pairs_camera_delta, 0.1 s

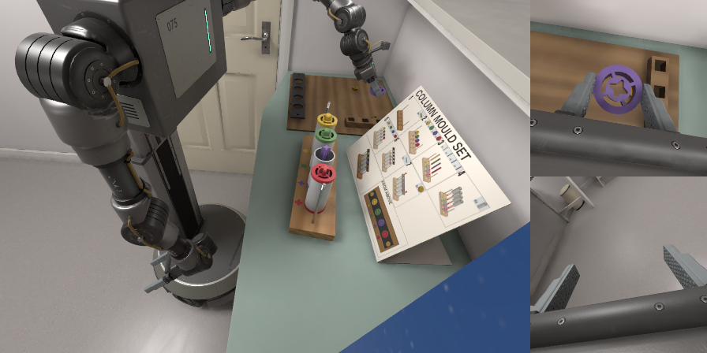R -392 342 891, -87 50 1, -22 -41 88, 110. L 442 -345 1012, 62 61 50, -18 73 -66, 57. Base. Camera 1487, 2 -67 -74

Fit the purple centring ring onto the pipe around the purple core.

R: position x=+0 y=+0 z=+0 | L: position x=-27 y=+30 z=-57 rotation rx=-0.4 ry=+7.6 rz=+8.7 grip=-4 | base forward=+0 left=+0 turn_left=+0.0
